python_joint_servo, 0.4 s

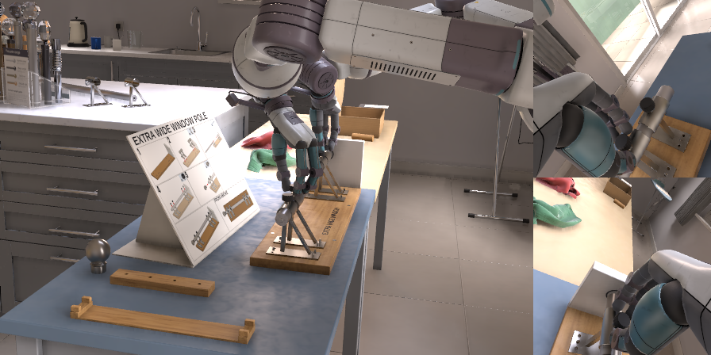R joints 136 45 -124 103 75 -102 145, 718 -364 144, -1 -7 -100, -2 -100 7, 24, tips 21 35 153, 34 81 155, 8 79 154. L joints 129 21 -114 90 127 -102 -141, 628 62 143, -6 2 -100, 92 -40 -7, 25, tips 22 -35 153, 34 -79 155, 9 -80 155. Torso joints 434. Base. Camera 93 1379 533, 40 -88 -26, -91 -42 3
right.servo_j([2.376, 0.794, -2.161, 1.792, 1.313, -1.774, 2.524])
right.gripper.move(0.024)
right.move_thumb(0.021, 0.035, 0.153)
right.move_index(0.034, 0.081, 0.155)
right.move_middle(0.008, 0.079, 0.154)
left.servo_j([2.247, 0.367, -1.994, 1.562, 2.221, -1.780, -2.462])
left.gripper.move(0.025)
left.move_thumb(0.022, -0.035, 0.153)
left.move_index(0.034, -0.079, 0.155)
left.move_middle(0.009, -0.080, 0.155)
torso.move(0.434)
base.move(0.000, 0.000, 0.000)

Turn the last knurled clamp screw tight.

right.servo_j([2.436, 1.031, -2.204, 2.041, 0.889, -1.369, 1.866])
right.gripper.move(0.027)
right.move_thumb(0.022, 0.033, 0.153)
right.move_index(0.034, 0.082, 0.155)
right.move_middle(0.009, 0.082, 0.154)
left.servo_j([2.245, 0.555, -2.001, 1.605, 2.452, -1.392, -1.871])
left.gripper.move(0.028)
left.move_thumb(0.022, -0.034, 0.153)
left.move_index(0.033, -0.082, 0.155)
left.move_middle(0.009, -0.082, 0.155)
torso.move(0.436)
